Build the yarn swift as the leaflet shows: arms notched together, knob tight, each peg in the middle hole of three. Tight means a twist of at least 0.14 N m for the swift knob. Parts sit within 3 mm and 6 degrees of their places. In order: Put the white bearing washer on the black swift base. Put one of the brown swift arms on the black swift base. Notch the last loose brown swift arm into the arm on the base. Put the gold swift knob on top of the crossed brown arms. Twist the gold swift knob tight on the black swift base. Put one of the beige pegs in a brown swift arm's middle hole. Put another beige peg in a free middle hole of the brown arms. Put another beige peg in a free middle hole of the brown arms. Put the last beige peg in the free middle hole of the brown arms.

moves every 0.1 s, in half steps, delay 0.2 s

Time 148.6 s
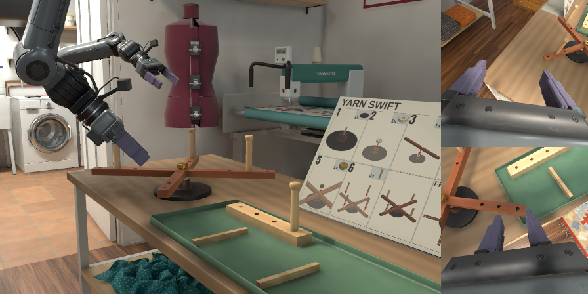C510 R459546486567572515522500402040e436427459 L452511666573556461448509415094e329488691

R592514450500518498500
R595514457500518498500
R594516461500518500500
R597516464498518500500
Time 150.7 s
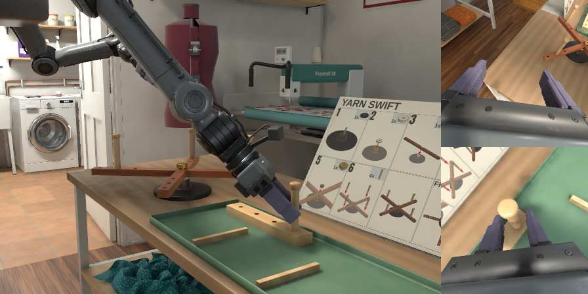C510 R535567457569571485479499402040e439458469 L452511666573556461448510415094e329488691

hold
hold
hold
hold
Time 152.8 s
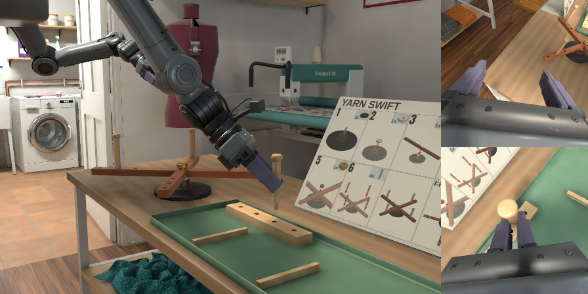C510 R524554466569570485479499402015e439441462 L452511666573556461448509415094e329488691

R424482570
R424484570
R424484570
R423484572
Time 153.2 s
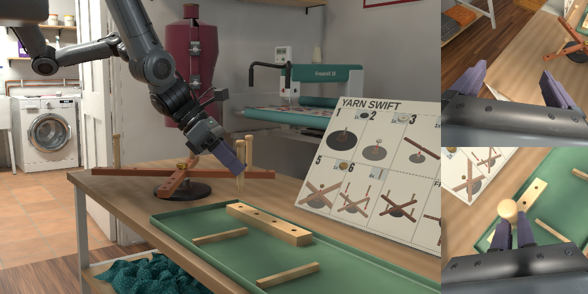C510 R507550482569571485479499402015e439432461 L452511666573556461448509415094e329488691

R421486572
R421490572
R425492571500500498500
R431496566
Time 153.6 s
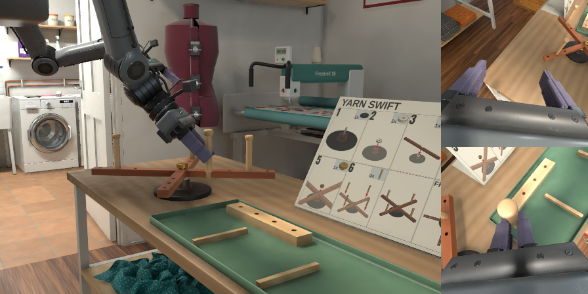C510 R490546498569571485479499402015e438431461 L452511666573556461448509415094e329488691

R447504549
R468512529
R485510513
hold
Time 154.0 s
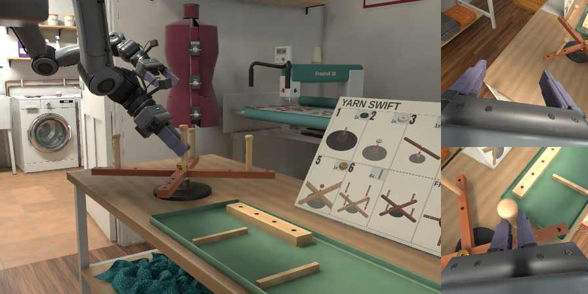C510 R477546510569570485479500402015e436442460 L452511666573556461448509415094e329488691

R502502500500500500500
hold
hold
R486502480
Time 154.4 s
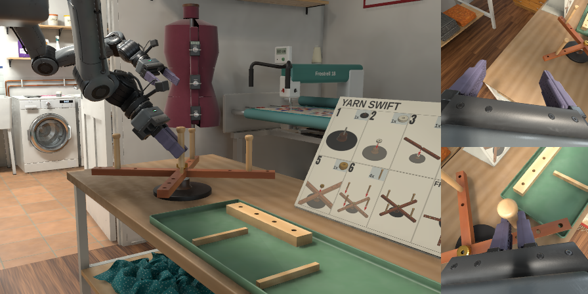C510 R476547511570570485479500402015e434447461 L452511666573556461448510415094e329488691

R473504459
R472508454
R480508464
R487508478
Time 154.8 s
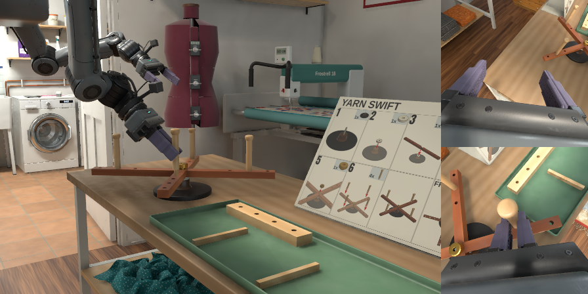C510 R472548505569570485479500402015e434445460 L452511666573556461448509415094e329488691

R493506488
R497502495
hold
R500500500
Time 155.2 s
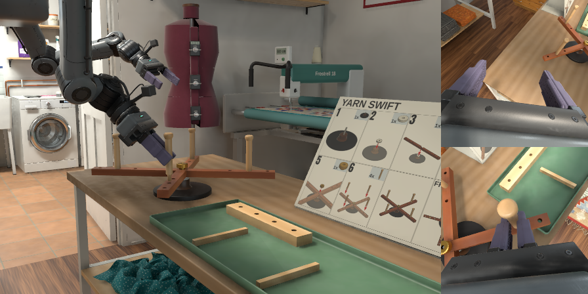C510 R469549501570570485479500402015e433444459 L452511666573556461448509415094e329488691

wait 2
R500502500
R500506500
R498514500
R498522500
R500526500
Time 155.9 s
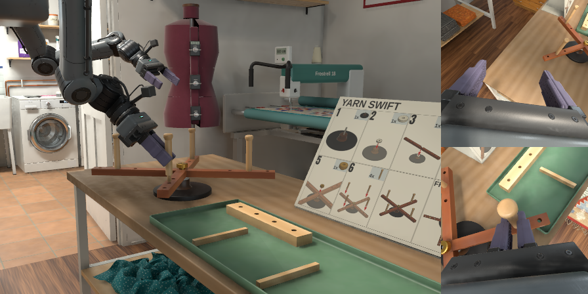C510 R469550501570570485479500402015e433444459 L452511666573556461448509415094e329488691

R500526500
R500516500
hold
hold
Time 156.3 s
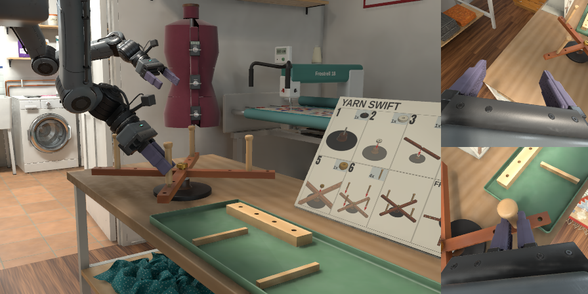C510 R469555501570570485479500402015e432449460 L452511666573556461448509415094e329488691

hold
hold
R500500500500500500535
hold
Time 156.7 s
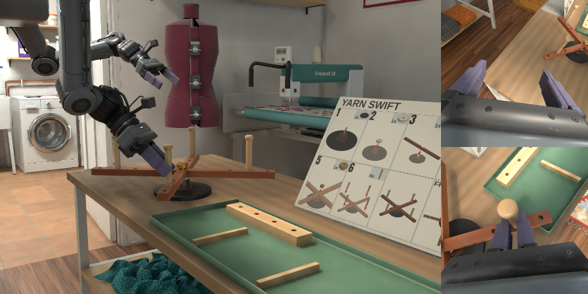C510 R469556501570570485479500402015e432449460 L452511666573556461448510415094e329488691

hold
hold
hold
hold
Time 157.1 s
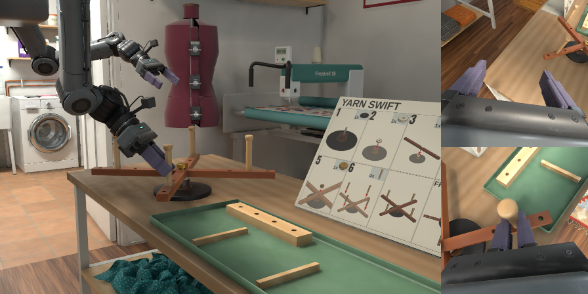C510 R469556501570570485479500402015e432449460 L452511666573556461448509415094e329488691

hold
hold
R496496501
R480480506
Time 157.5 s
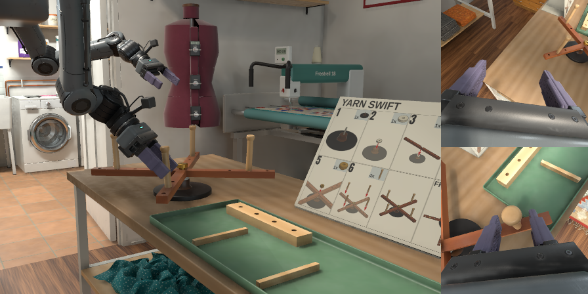C510 R469556501570570485479500402050e432449460 L452511666573556461448509415094e329488691

R468462507
R472446506
R485434503
R498418500
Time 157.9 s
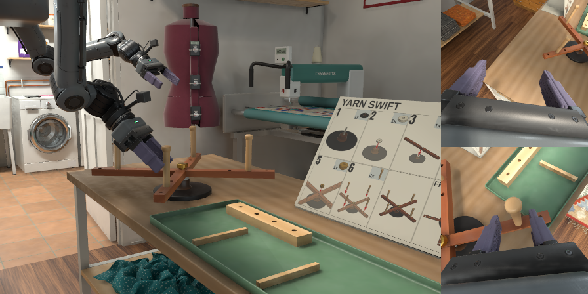C510 R465551502569570485479500402050e431448460 L452511666573556461448509415094e329488691

R502414499
R505430497
R504452499
R502476500
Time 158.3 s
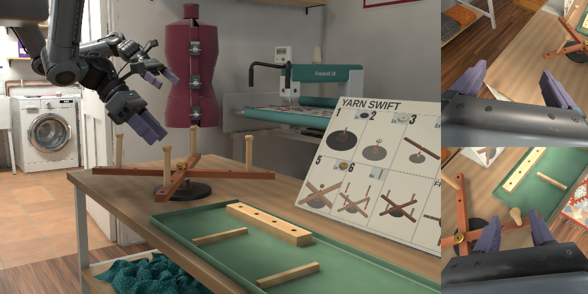C510 R463534502569570485479500402050e435437459 L452511666573556461448509415094e329488691

hold
R500500500
hold
hold
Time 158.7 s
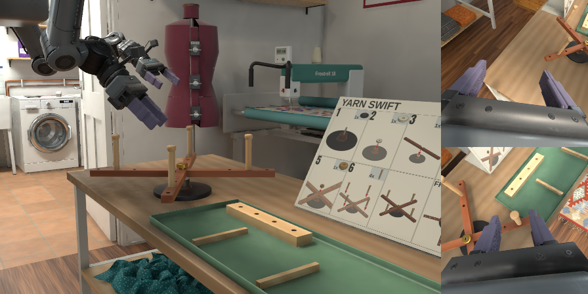C510 R464528502569570485479500402050e436431459 L452511666573556461448509415094e329488691

hold
hold
hold
hold
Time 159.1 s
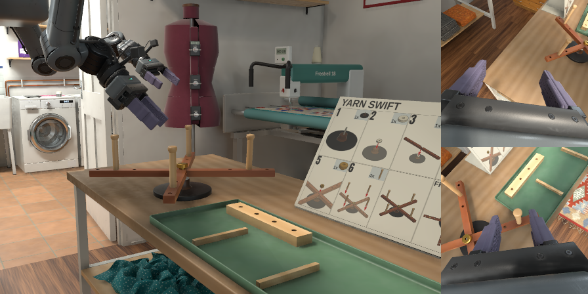C510 R464528502570570485479500402050e436431459 L452511666573556461448509415094e329488691

hold
hold
hold
hold
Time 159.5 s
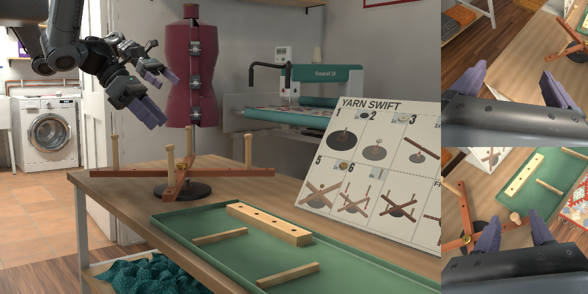C510 R464528502570570485479500402050e436431459 L452511666573556461448510415094e329488691

hold
hold
hold
hold
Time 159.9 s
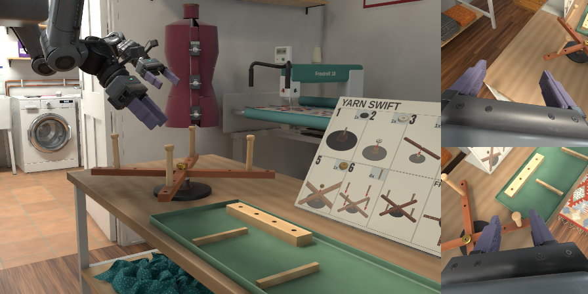C510 R464528502570570485479500402050e436431459 L452511666573556461448510415094e329488691

hold
hold
hold
hold
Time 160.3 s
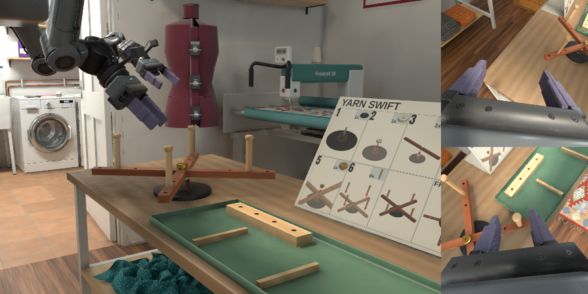C510 R464528502570570485479500402050e436431459 L452511666573556461448509415094e329488691

hold
hold
hold
hold
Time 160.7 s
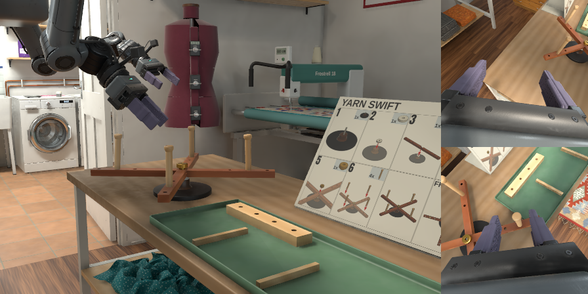C510 R464528502570570485479500402050e436431459 L452511666573556461448509415094e329488691

hold
hold
hold
hold
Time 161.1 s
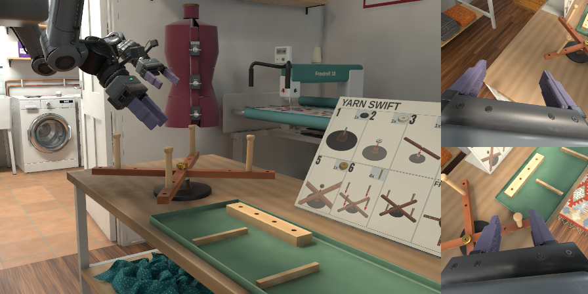C510 R464528502570570485479500402050e436431459 L452511666573556461448509415094e329488691

hold
hold
hold
hold
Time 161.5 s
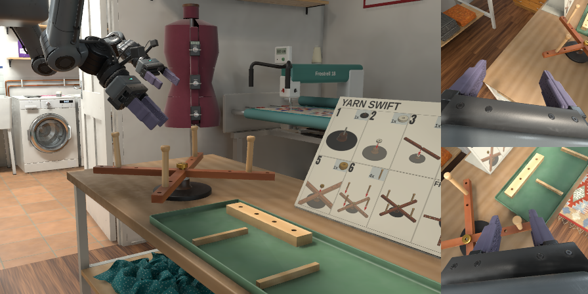C510 R464528502570570485479500402050e436431459 L452511666573556461448509415094e329488691

hold
hold
hold
hold
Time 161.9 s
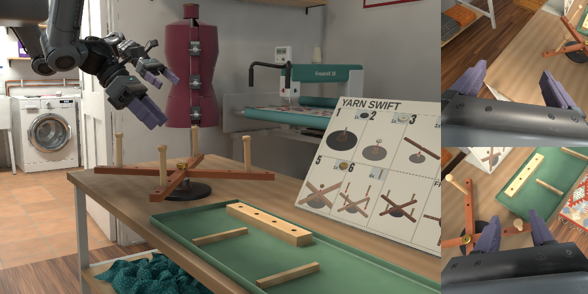C510 R464528502570570485479500402050e436431459 L452511666573556461448509415094e329488691

hold
hold
hold
hold
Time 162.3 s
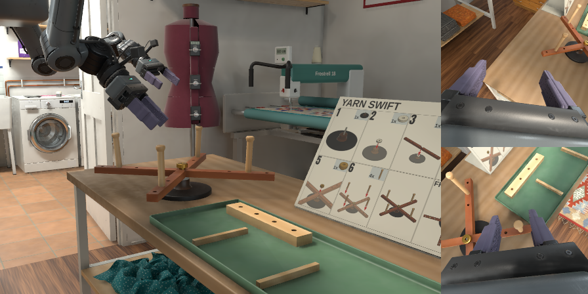C510 R464528502570570485479500402050e436431459 L452511666573556461448509415094e329488691

hold
hold
hold
hold
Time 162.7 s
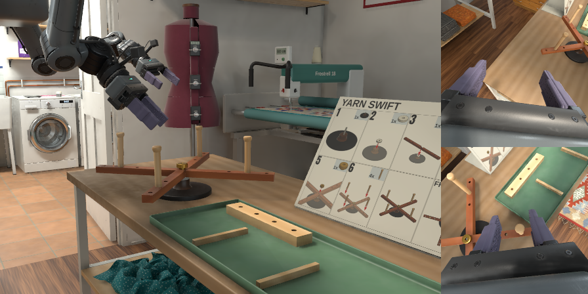C510 R464528502570570485479500402050e436431459 L452511666573556461448509415094e329488691

hold
hold
hold
hold
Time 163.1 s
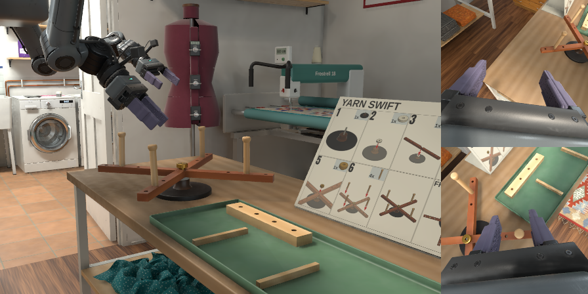C510 R464528502570570485479500402050e436431459 L452511666573556461448509415094e329488691

hold
hold
hold
hold
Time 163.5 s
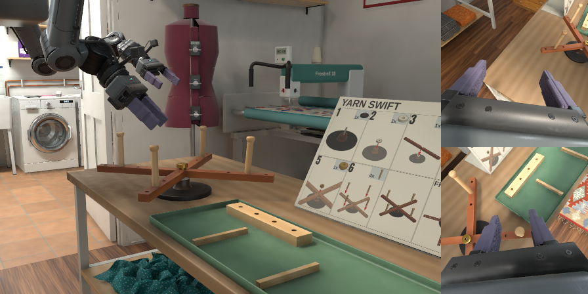C510 R464528502570570485479500402050e436431459 L452511666573556461448509415094e329488691

hold
hold
hold
hold
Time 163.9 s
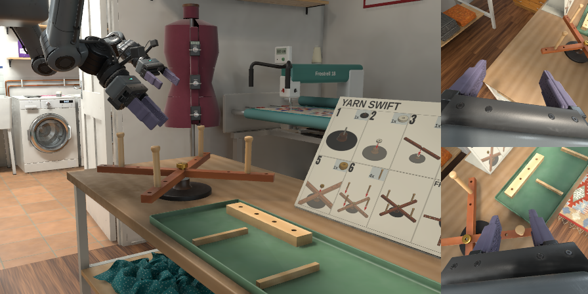C510 R464528502570570485479500402050e436431459 L452511666573556461448509415094e329488691

hold
hold
hold
hold
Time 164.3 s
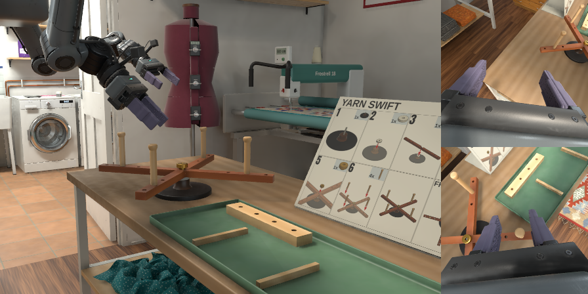C510 R464528502570570485479500402050e436431459 L452511666573556461448509415094e329488691

hold
hold
hold
hold
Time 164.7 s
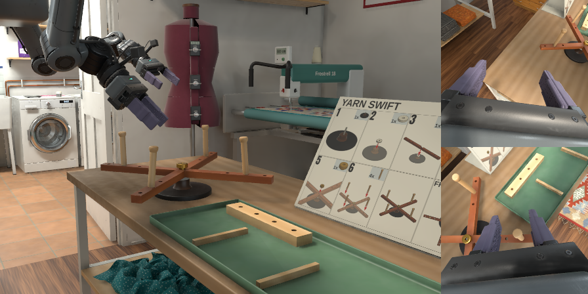C510 R464528502570570485479500402050e436431459 L452511666573556461448509415094e329488691

hold
hold
hold
hold
